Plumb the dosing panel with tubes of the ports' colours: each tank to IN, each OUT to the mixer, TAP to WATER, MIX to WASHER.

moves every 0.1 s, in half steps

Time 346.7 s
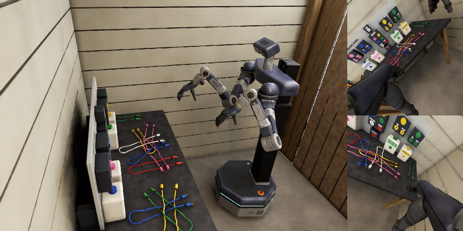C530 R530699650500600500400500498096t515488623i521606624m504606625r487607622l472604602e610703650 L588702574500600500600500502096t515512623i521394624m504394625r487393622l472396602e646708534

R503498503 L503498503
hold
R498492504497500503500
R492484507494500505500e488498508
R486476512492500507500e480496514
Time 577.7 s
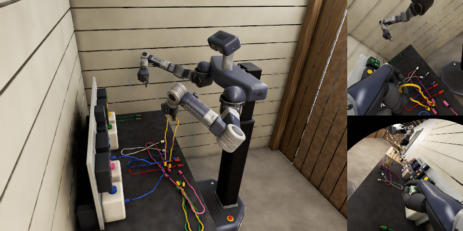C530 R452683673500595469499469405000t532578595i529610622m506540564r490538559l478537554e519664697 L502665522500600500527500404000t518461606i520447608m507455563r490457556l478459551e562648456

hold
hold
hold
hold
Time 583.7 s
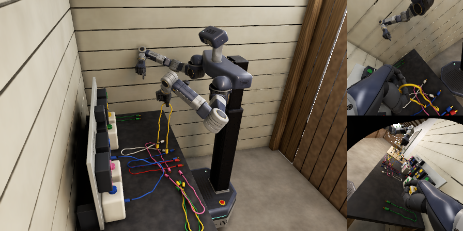C530 R444683710500595469499469405000t532578595i529610622m506540564r490538559l478537554e510665733 L493665559500600500527500404000t518461606i520447608m507455563r490457556l478459551e553648493

hold
hold
hold
hold
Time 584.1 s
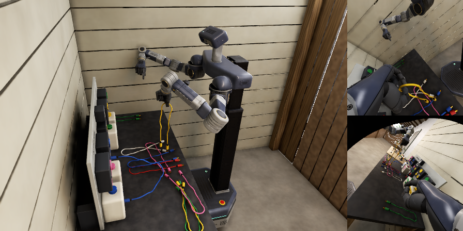C530 R444683710500595469499469405000t532578595i529610622m506540564r490538559l478537554e510665733 L493665559500600500527500404000t518461606i520447608m507455563r490457556l478459551e553648493

hold
hold
hold
hold
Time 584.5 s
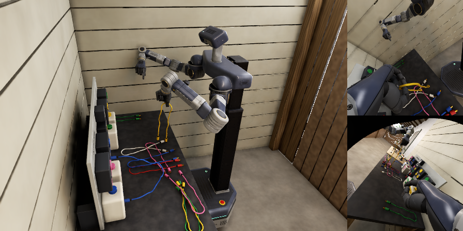C530 R444683710500595469499469405000t532578595i529610622m506540564r490538559l478537554e510665733 L493665559500600500527500404000t518461606i520447608m507455563r490457556l478459551e553648493

hold
hold
hold
hold
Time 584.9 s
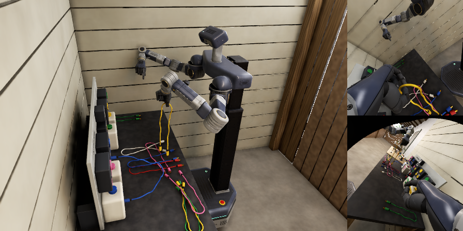C530 R444683710500595469499469405000t532578595i529610622m506540564r490538559l478537554e510665733 L493665559500600500527500404000t518461606i520447608m507455563r490457556l478459551e553648493

hold
hold
hold
hold
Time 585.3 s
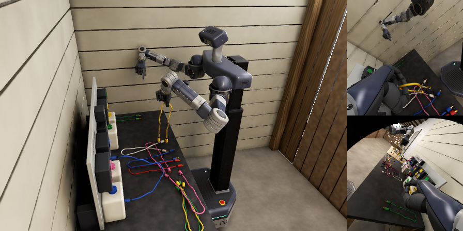C530 R444683710500595469499469405000t532578595i529610622m506540564r490538559l478537554e510665733 L493665559500600500527500404000t518461606i520447608m507455563r490457556l478459551e553648493

hold
hold
hold
hold
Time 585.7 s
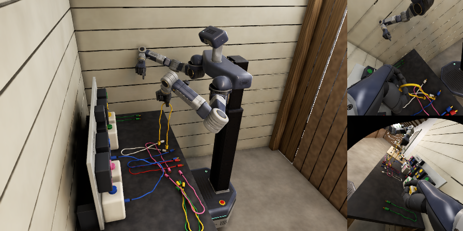C530 R444683710500595469499469405000t532578595i529610622m506540564r490538559l478537554e510665733 L493665559500600500527500404000t518461606i520447608m507455563r490457556l478459551e553648493

hold
hold
hold
hold
